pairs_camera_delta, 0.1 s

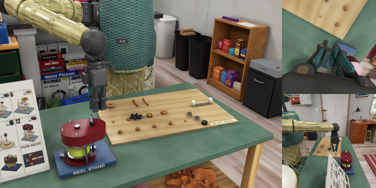R -158 40 1057, -1 90 43, 50 37 -78, 17. Camera 631, 2 -91 -42

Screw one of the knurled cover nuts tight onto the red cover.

position x=-23 y=-15 z=-43 rotation rx=-0.1 ry=-16.0 rz=-7.0 grip=-9
